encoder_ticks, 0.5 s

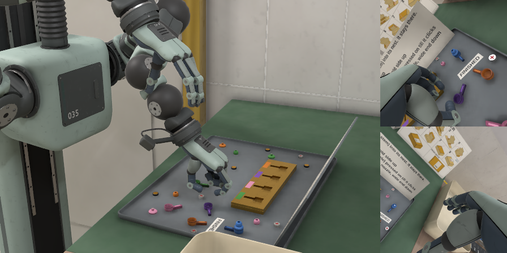R joints 154 27 57 84 72 -26 -36, 529 -190 278, 0 0 -100, 100 0 0, 81, tips 13 -10 103, 18 89 104, 3 90 105, -11 90 102. L joints 125 -15 61 80 67 -4 13, 527 -76 36, 0 0 -100, -99 -17 0, 14, tips 14 -21 90, 14 -58 91, 5 -36 63, -9 -34 55. Torso joints 518. Base. Camera 1019 -879 549, -52 78 -36, 84 55 -1
3795,2350,2698,3001,2872,1757,1642,81,13,-10,103,18,89,104,3,90,105,-11,90,102,3474,1881,2747,2954,2816,2001,2195,14,14,-21,90,14,-58,91,5,-36,63,-9,-34,55,518,0,0,2048

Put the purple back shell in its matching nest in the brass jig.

3795,2350,2698,3000,2872,1757,1642,81,13,-10,103,18,89,104,3,90,105,-11,90,102,3461,1876,2739,2955,2809,2013,2203,14,14,-21,90,14,-57,91,5,-36,63,-9,-34,55,518,0,0,2048
